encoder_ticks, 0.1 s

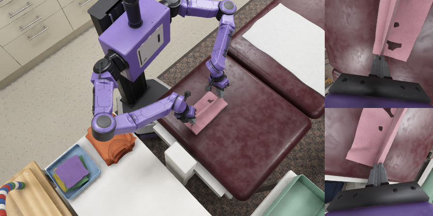R joints 109 52 61 125 -94 -64 160, 484 -131 848, 41 19 -89, 79 42 45, 3. L joints 80 39 93 111 33 95 -54, 521 82 849, 38 -7 -92, -91 16 -39, 3. Torso joints 672. Base. Camera 654 -547 2024, -26 30 -92, 80 60 -4
3284,2643,2741,3474,975,1317,3869,3,2961,2493,3105,3314,2422,3126,1429,3,672,0,0,2048

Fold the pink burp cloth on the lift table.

3259,2651,2715,3540,849,1307,3972,6,2933,2530,3079,3393,2355,3104,1497,6,672,0,0,2048
